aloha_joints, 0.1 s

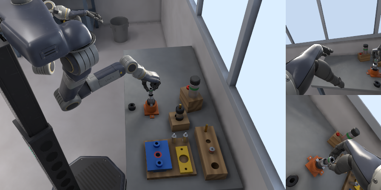R joints 83 -26 -76 105 -31 -60 7, 445 -171 173, 0 -1 -100, 95 -32 1, 17, tips 15 29 124, 23 61 125, 6 61 125, -10 43 56, -22 42 51. L joints 63 10 -20 116 74 -97 -23, 402 231 381, 21 -61 -76, -87 23 -43, 96, tips 15 12 123, 21 -106 124, 4 -106 125, -13 -107 122, -28 -104 102. Torso joints 790. Base. Camera -222 -862 1085, 47 53 -71, 73 -68 -3
[1.107, 0.175, -0.349, 2.032, 1.288, -1.688, -0.400, 1.00, 0.015, 0.012, 0.123, 0.021, -0.106, 0.124, 0.004, -0.106, 0.125, -0.013, -0.107, 0.122, -0.028, -0.104, 0.102, 1.446, -0.456, -1.323, 1.832, -0.535, -1.052, 0.130, 0.17, 0.015, 0.029, 0.124, 0.023, 0.061, 0.125, 0.006, 0.061, 0.125, -0.010, 0.043, 0.056, -0.022, 0.042, 0.051, 0.790, 0.000, 0.000, 0.000]

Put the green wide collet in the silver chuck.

[1.107, 0.175, -0.349, 2.032, 1.288, -1.688, -0.400, 1.00, 0.015, 0.012, 0.123, 0.021, -0.106, 0.124, 0.004, -0.106, 0.125, -0.013, -0.107, 0.122, -0.028, -0.104, 0.102, 1.452, -0.451, -1.325, 1.830, -0.528, -1.051, 0.126, 0.02, 0.015, 0.042, 0.120, 0.022, 0.055, 0.123, 0.006, 0.054, 0.122, -0.011, 0.043, 0.056, -0.021, 0.041, 0.051, 0.790, 0.000, 0.000, 0.000]
